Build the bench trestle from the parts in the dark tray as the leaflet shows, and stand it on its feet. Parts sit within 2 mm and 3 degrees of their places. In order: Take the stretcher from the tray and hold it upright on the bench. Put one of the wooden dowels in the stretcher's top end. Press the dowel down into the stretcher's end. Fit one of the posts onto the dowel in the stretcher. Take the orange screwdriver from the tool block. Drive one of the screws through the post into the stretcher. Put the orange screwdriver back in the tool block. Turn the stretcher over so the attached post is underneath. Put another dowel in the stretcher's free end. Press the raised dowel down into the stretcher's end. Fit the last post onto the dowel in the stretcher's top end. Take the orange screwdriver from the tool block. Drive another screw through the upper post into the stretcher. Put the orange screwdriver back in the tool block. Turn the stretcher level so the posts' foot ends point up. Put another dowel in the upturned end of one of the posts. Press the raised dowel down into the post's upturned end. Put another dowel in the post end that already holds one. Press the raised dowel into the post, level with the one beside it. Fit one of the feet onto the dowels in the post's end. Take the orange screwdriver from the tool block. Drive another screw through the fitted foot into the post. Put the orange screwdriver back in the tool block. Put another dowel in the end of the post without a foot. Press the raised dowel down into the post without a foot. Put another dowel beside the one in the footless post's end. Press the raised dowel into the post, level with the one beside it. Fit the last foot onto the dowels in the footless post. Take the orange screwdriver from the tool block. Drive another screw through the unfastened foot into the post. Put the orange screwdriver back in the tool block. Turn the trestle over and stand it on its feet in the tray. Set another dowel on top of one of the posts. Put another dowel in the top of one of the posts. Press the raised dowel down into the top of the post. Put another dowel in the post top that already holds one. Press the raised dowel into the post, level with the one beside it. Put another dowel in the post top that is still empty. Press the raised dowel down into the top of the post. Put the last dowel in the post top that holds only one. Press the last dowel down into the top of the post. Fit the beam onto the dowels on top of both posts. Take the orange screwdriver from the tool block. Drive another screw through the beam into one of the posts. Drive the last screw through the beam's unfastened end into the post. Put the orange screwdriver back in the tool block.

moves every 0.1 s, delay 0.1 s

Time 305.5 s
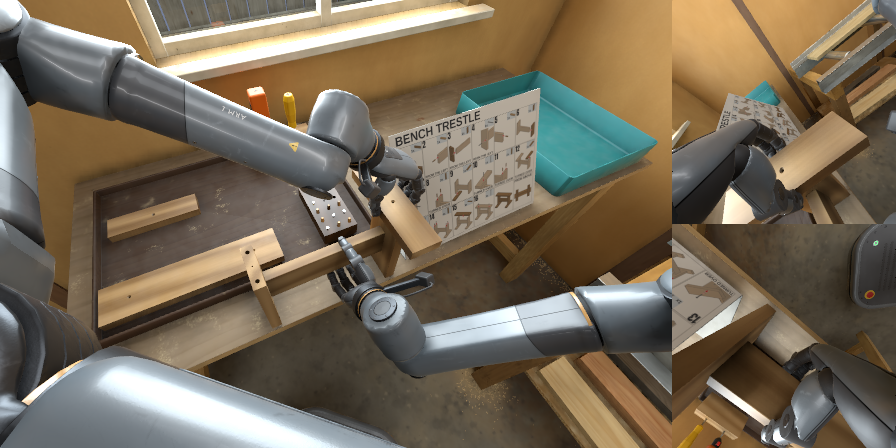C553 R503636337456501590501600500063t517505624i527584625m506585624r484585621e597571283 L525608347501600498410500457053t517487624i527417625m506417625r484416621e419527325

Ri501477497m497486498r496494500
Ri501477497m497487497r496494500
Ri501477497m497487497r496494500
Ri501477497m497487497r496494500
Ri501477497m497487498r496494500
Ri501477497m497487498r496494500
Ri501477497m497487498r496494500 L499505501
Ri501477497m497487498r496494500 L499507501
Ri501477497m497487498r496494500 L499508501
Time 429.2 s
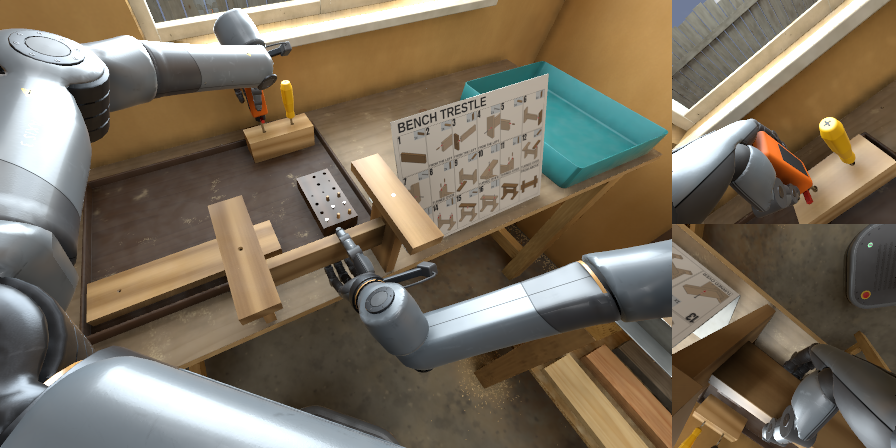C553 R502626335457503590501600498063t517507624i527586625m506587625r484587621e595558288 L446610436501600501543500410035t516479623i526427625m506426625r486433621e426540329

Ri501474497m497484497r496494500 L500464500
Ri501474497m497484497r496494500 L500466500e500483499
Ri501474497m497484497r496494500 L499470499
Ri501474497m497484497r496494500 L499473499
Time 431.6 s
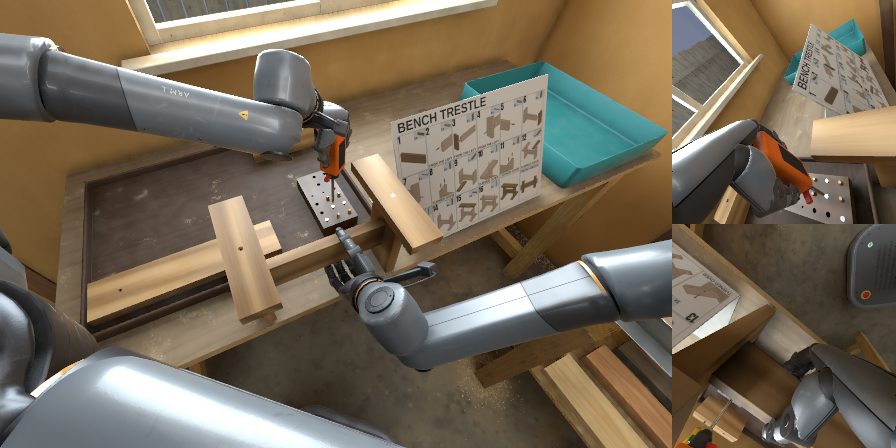C553 R502627336457503590501600498063t517507624i527586625m506587625r484587621e595558289 L496601373500600500454500411035t516479623i526427625m506427625r486433621e405527316

Ri501474497m497484497r496494500
Ri501474497m497484497r496494500
Ri501474497m497484497r496494500
Ri501474497m497484497r496494500
Ri501474497m497484497r496494500 L499502499501500499500
Ri501474497m497484497r496494500 L499504498
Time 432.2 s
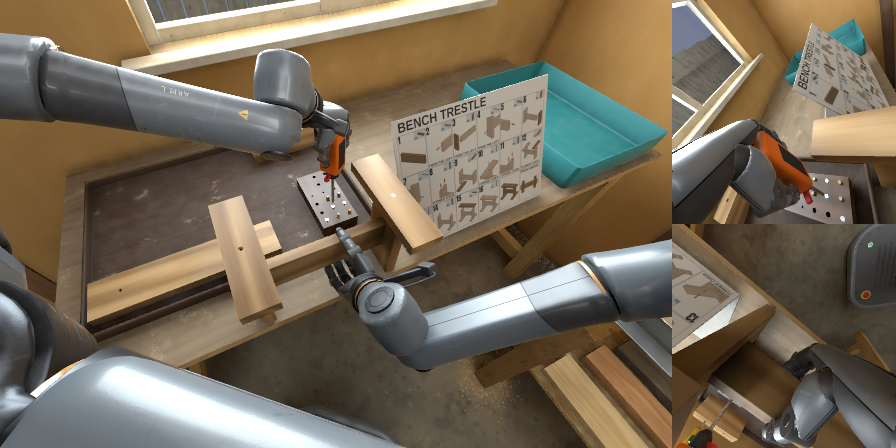C553 R502627336457503590501600498063t517507624i527586625m506587625r484587621e595558289 L496601374500600500454500411035t516479623i526427625m506427625r486433621e405527316

Ri501474497m497484497r496494500 L499504498
Ri501474497m497484497r496494500 L500502500
Ri501474497m497484497r496494500 L500502500
Ri501474497m497484497r496494500 L500502500
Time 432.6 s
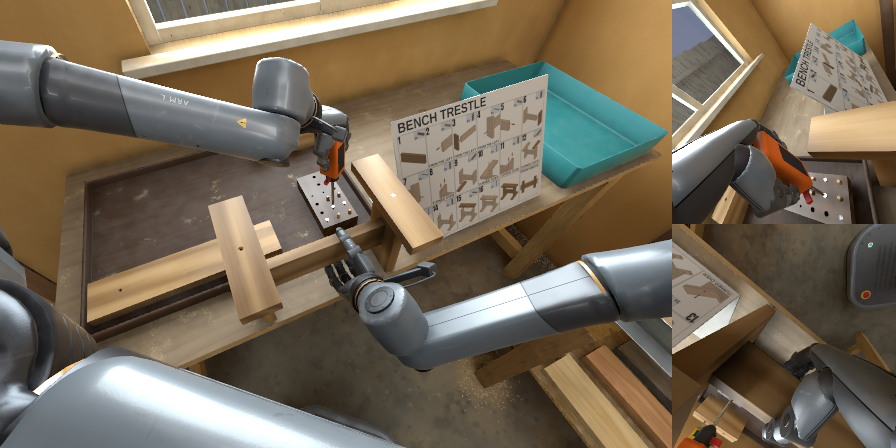C553 R502627336457503590501600498063t517507624i527586625m506587625r484587621e595558289 L496603373501600501454501411035t516479623i526427625m506427625r486433621e405528316

Ri501474497m497484497r496494500 L500503500
Ri501474497m497484497r496494500 L500504500
Ri501474497m497484497r496494500 L500504500
Ri501474497m497484497r496494500 L500504500
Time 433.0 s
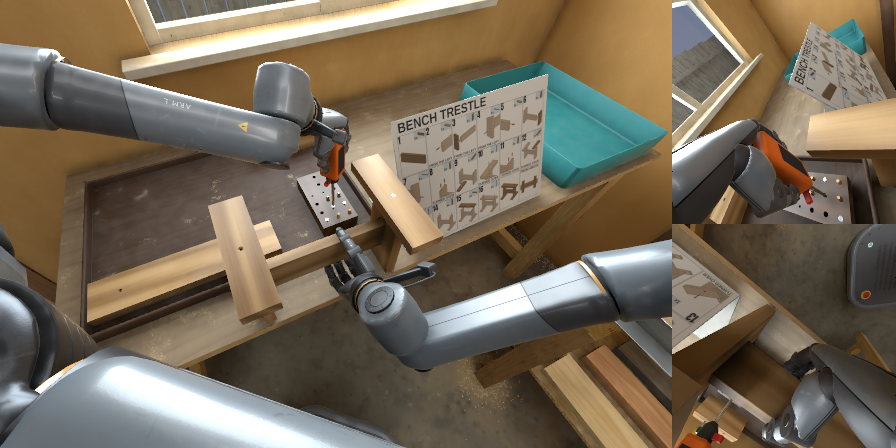C553 R502627336457503590501600498063t517507624i527586625m506587625r484587621e595559289 L496604373501600501454501411035t516479623i526427625m506427625r486433621e405529316

Ri501474497m497484497r496494500 L499504500
Ri501474497m497484497r496494500 L499504500500500500500
Ri501474497m497484497r496494500
Ri501474497m497484497r496494500
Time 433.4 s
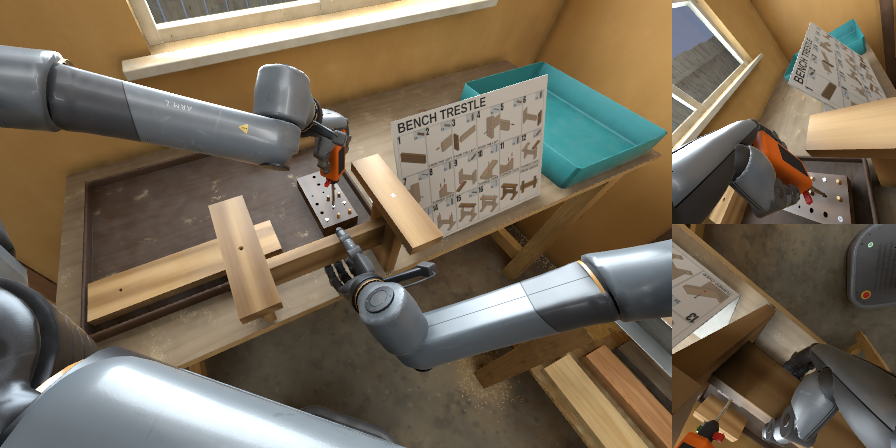C553 R502627336457503590501600498063t517507624i527586625m506587625r484587621e595559289 L496605374501600501454502411035t516479623i526427625m506427625r486433621e405529316

Ri501474497m497484497r496494500 L499503500
Ri501474497m497484497r496494500 L499502500
Ri501474497m497484497r496494500 L499498500
Ri501474497m497484497r496494500 L500494500
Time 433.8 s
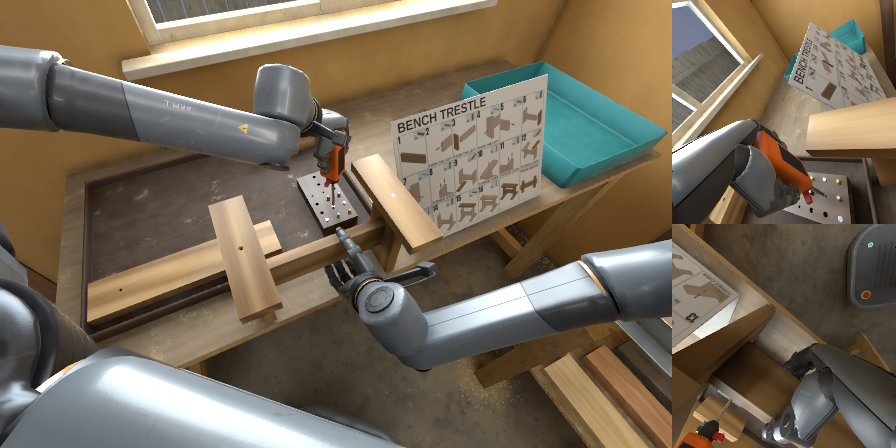C553 R502627336457503590501600498063t517507624i527586625m506587625r484587621e595559289 L496604373501600501454502411035t516479623i526427625m506427625r486433621e405529316

Ri501474497m497484497r496494500 L500488500t507459483m500520492
Ri501474497m497484497r496494500 L500483500
Ri501474497m497484497r496494500 L499479499
Ri501474497m497484497r496494500 L500477499e498488495
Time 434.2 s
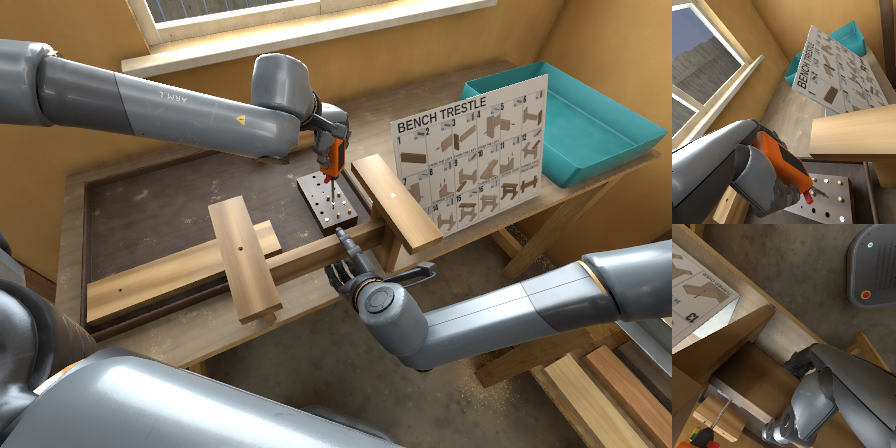C553 R502627336457503590501600498063t517507624i527586625m506587625r484587621e595558288 L496601373501600501454501411035t517479623i526427625m506427625r486433621e404527315

Ri501474497m497484497r496494500 L500477500e498488495
Ri501474497m497484497r496494500 L500480500e499491496
Ri501474497m497484497r496494500 L500487500
Ri501474497m497484497r496494500 L500493500
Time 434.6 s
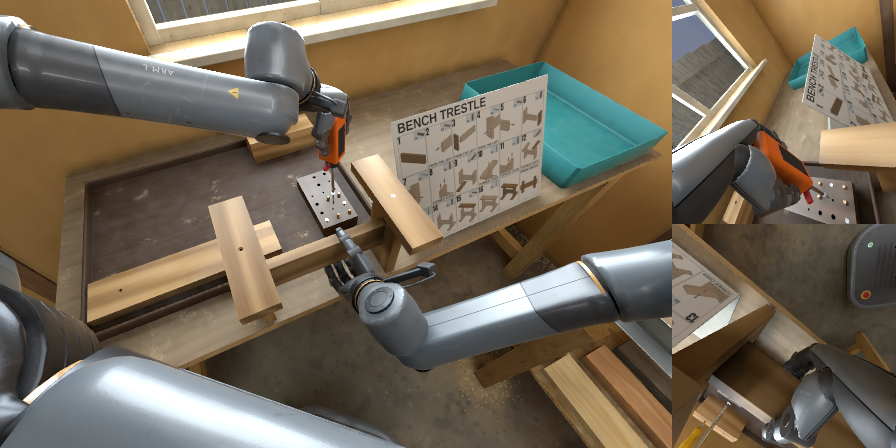C553 R502627336457503590501600498063t517507624i527586625m506587625r484587621e595559289 L496592373501600501454502411035t517479623i526427625m506427625r486433621e403523313

Ri501474497m497484497r496494500
Ri501474497m497484497r496494500
Ri501474497m497484497r496494500
Ri501474497m497484497r496494500
Ri501474497m497484497r496494500 L499497498500502500500
Ri501474497m497484497r496494500 L495491493500508500500
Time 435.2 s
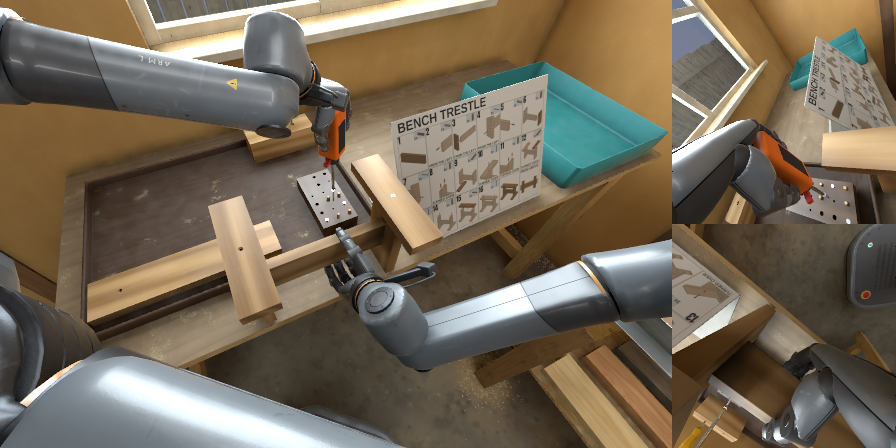C553 R502627336457503590501600498063t517507624i527586625m506587625r484587621e595559289 L496590373501600501454501411035t517479623i526427625m506427625r486433621e403523313

Ri501474497m497484497r496494500 L492483487500514500500
Ri501474497m497484497r496494500 L489477482500518500500
Ri501474497m497484497r496494500 L487473479500522500500
Ri501474497m497484497r496494500 L486472479500523501500
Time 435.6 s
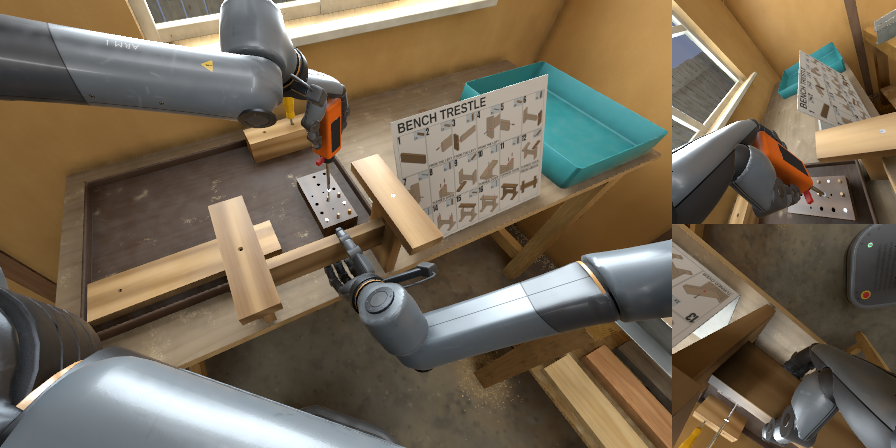C553 R502627336457503590501600498063t517507624i527586625m506587625r484587621e595559288 L493584368501600501439501421035t517479623i526427625m506427625r486433621e398521307

Ri501474497m497484497r496494500 L487472479500523501500
Ri501474497m497484497r496494500 L487472479500523501500
Ri501474497m497484497r496494500 L487472478500523501500
Ri501474497m497484497r496494500 L487472478499523501500
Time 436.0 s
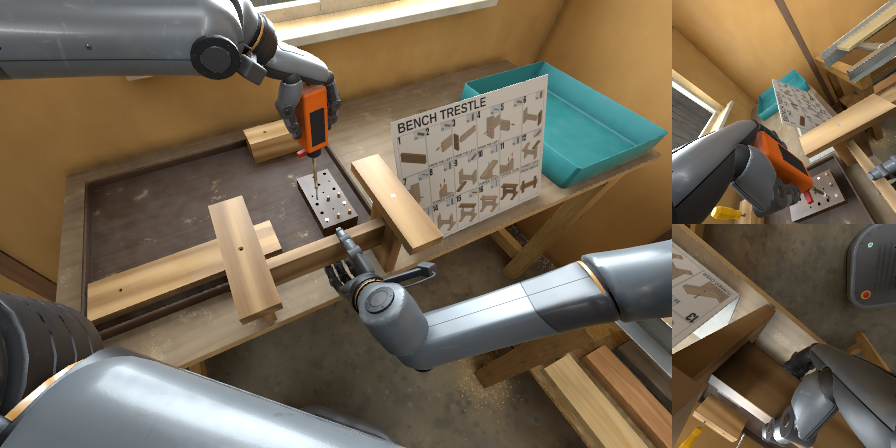C553 R502627336457503590501600498063t517507624i527586625m506587625r484587621e595559289 L487573359501600501416501446035t517479623i526427625m506427625r486433621e392518296

Ri501474497m497484497r496494500 L487473479499523501500
Ri501474497m497484497r496494500 L487472479499524500500
Ri501474497m497484497r496494500 L488472478499524500500
Ri501474497m497484497r496494500 L487472479500523501500
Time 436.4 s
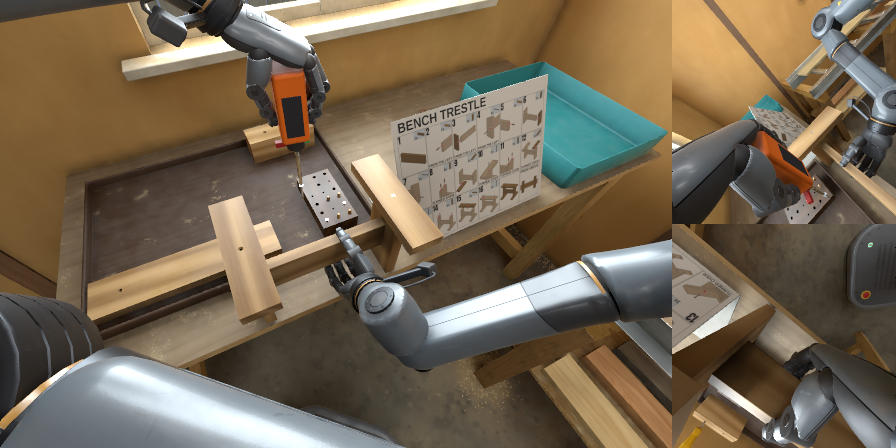C553 R502627336457503590501600498063t517507624i527586625m506587625r484587621e595559289 L482561350501600501402501478035t517479623i526427625m506427625r486433621e389517290

Ri501474497m497484497r496494500 L487474479499523501500
Ri501474497m497484497r496494500 L486477478499524501500
Ri501474497m497484497r496494500 L486480477499523501500
Ri501474497m497484497r496494500 L486485476499523501500
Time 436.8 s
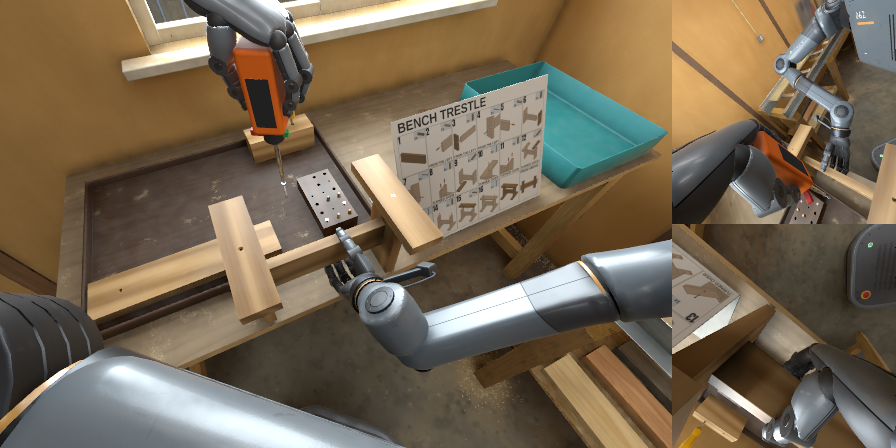C553 R502627336457503590501600498063t517507624i527586625m506587625r484587621e595559289 L476551340501600502401500513035t517479623i526427625m506427625r486433621e388516288

Ri501474497m497484497r496494500 L485491475499523501500
Ri501474497m497484497r496494500 L484497474499523501500
Ri501474497m497484497r496494500 L483502473499523501500
Ri501474497m497484497r496494500 L482507472500523501500
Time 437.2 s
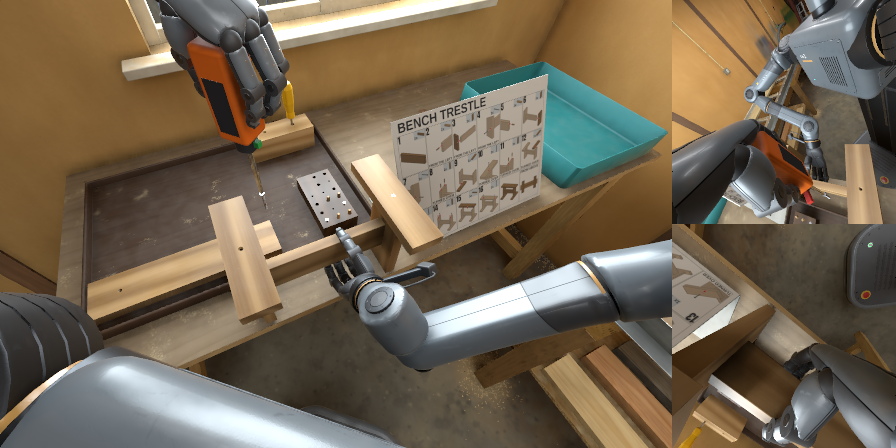C553 R502627336457503590501600498063t517507624i527586625m506587625r484587621e595559289 L470547330501600501411500546035t517479623i526427625m506427625r486433621e387516285

Ri501474497m497484497r496494500 L483509473500522501500
Ri501474497m497484497r496494500 L487508479499517501500
Ri501474497m497484497r496494500 L492505487499510501500
Ri501474497m497484497r496494500 L496502493499505501500
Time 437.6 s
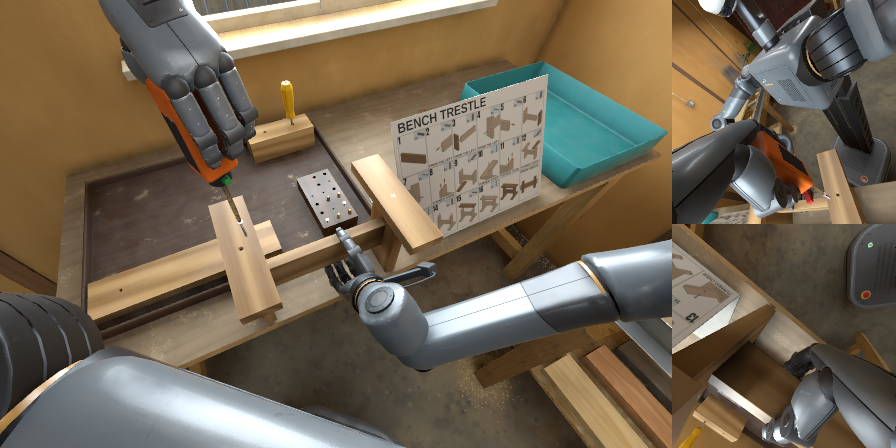C553 R502627336457503590501600498063t517507624i527586625m506587625r484587621e595559289 L463550319501600502429499570035t517479623i526427625m506427625r486433621e385518281

Ri501474497m497484497r496494500 L498501497499503501500
Ri501474497m497484497r496494500
Ri501474497m497484497r496494500
Ri501474497m497484497r496494500
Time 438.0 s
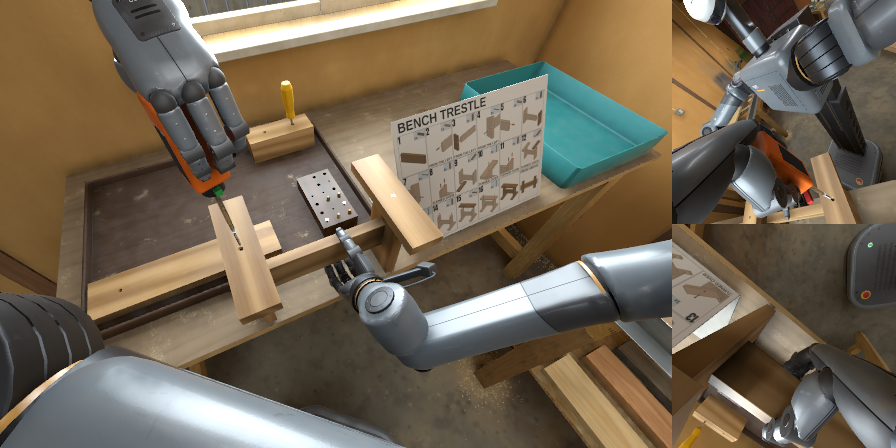C553 R502627336457503590501600498063t517507624i527586625m506587625r484587621e595559289 L462551317500600501433499574035t517479623i526427625m506427625r486433621e385518281

Ri501474497m497484497r496494500
Ri501474497m497484497r496494500
Ri501474497m497484497r496494500
Ri501474497m497484497r496494500 L499500501
Ri501474497m497484497r496494500 L498502502499500500500t505459483i498526492m500521492
Ri501474497m497484497r496494500 L498504503498501500500
Rt506550487i501474497m497484497r496494500 L499503502
Ri501474497m497484497r496494500 L499502501
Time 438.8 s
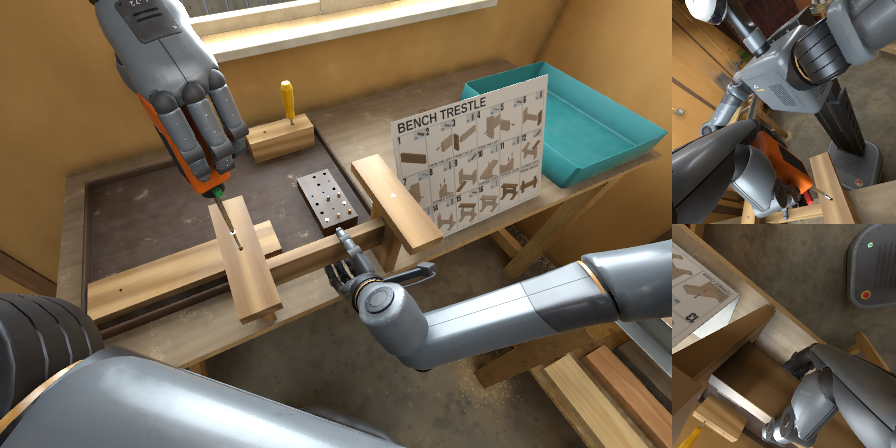C553 R502627336457503590501600498063t517507624i527586625m506587625r484587621e595559289 L462552318500600499433501574035t517479623i526427625m506427625r486433621e385518281

Ri501474497m497484497r496494500 L499502500
Ri501474497m497484497r496494500 L500504500
Ri501474497m497484497r496494500 L500505500
Ri501474497m497484497r496494500 L500506500
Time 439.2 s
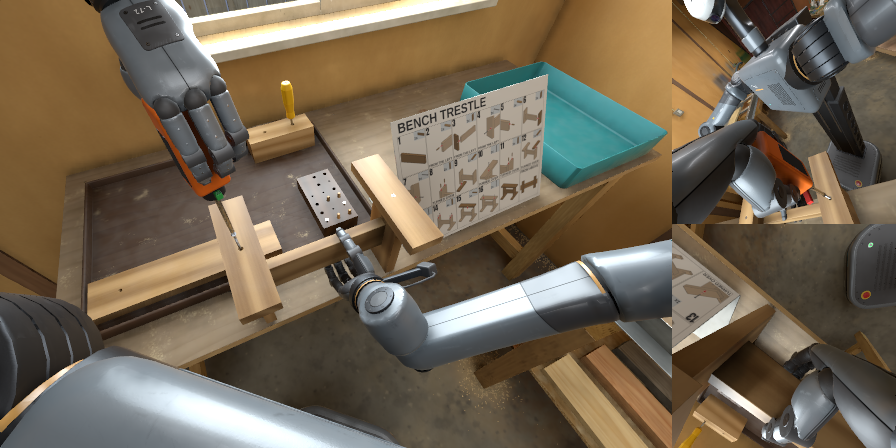C553 R502627336457503590502600498063t517507624i527586625m506587625r484587621e595559289 L462554318500600499433501575035t517479623i526427625m506427625r486433621e385518281

Ri501474497m497484497r496494500 L500507500
Ri501474497m497484497r496494500 L500508500
Ri501474497m497484497r496494500 L500510500
Ri501474497m497484497r496494500 L500510500
